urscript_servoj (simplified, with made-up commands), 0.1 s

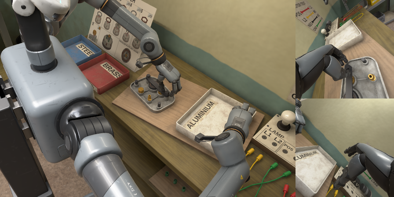R joints -16 85 -2 113 -56 10 128, 540 -289 196, 49 19 -85, 73 45 52, 96, tips 17 -13 122, 29 106 123, 6 107 125, -18 107 121. L joints 88 62 -110 99 -63 22 151, 518 60 72, -1 2 -100, -48 88 2, 24, tips 17 -26 123, 25 -67 124, 6 -66 124, -13 -40 66. Torso joints 765. Camera -60 -655 969, 39 58 -72, 84 -54 2
right: servoj([-0.2880, 1.4912, -0.0316, 1.9792, -0.9767, 0.1779, 2.2319])
right: rq_move(0)
right: set_thumb([0.017, -0.013, 0.122])
right: set_index([0.029, 0.106, 0.123])
right: set_middle([0.006, 0.107, 0.125])
right: set_ring([-0.018, 0.107, 0.121])
left: servoj([1.5314, 1.0896, -1.9128, 1.7249, -1.1067, 0.3765, 2.6432])
left: rq_move(191)
left: set_thumb([0.017, -0.026, 0.123])
left: set_index([0.025, -0.067, 0.124])
left: set_middle([0.006, -0.066, 0.124])
left: set_ring([-0.013, -0.040, 0.066])
set_torso([0.765])

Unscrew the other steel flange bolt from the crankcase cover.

right: servoj([-0.2864, 1.4869, -0.0323, 1.9762, -0.9763, 0.1813, 2.2288])
right: set_index([0.029, 0.106, 0.124])
left: servoj([1.3389, 1.0617, -1.6873, 1.6077, -0.9184, 0.6316, 2.1042])
left: rq_move(190)
left: set_index([0.026, -0.068, 0.125])
